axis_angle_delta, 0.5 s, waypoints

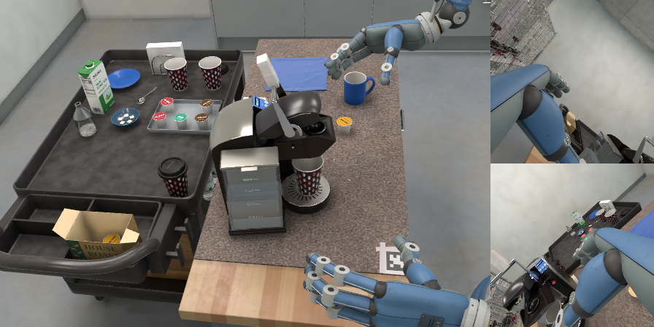R 692 -234 316, 49 79 -38, 82 -56 -12, 154, tips 26 -17 196, 37 167 199, 7 168 200, -22 168 194. L 682 415 317, 60 -79 -16, -79 -55 -27, 154, tips 27 30 188, 37 -178 192, 7 -179 193, -22 -180 187. Camera 707 1074 1156, 19 -72 -67, -98 -17 -10

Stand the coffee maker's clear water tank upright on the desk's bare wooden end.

right position: -2.1 3.8 -0.8; rotation: -0.86 -0.22 0.45 24.0; thumb: 0.0 0.0 0.0
left position: 7.5 -6.5 -1.2; rotation: 0.03 0.25 -0.97 3.9; thumb: 0.0 -1.2 0.4; index: 0.0 0.8 0.3; middle: 0.0 0.5 0.1; ring: 0.0 0.1 0.0
